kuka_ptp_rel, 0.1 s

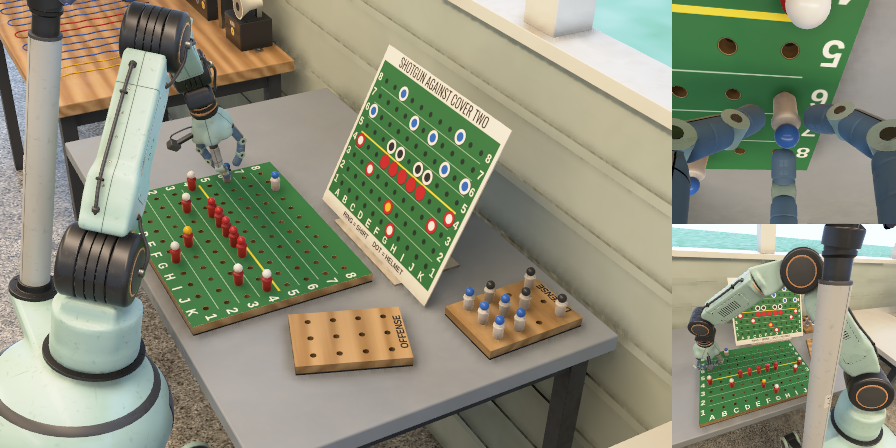R joints -56 28 95 -31 42 12, 345 449 61, 28 6 -96, 40 90 17, 30, tips 0 -23 146, 20 12 146, -20 11 146. Torso joints 162. Base. Camera -284 -1264 1092, 39 74 -55, 89 -46 1

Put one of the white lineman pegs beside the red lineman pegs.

PTP_REL {A1 0.03, A2 -1.60, A3 0.12, A4 0.79, A5 1.25, A6 -1.11}
GRIP(29.3)
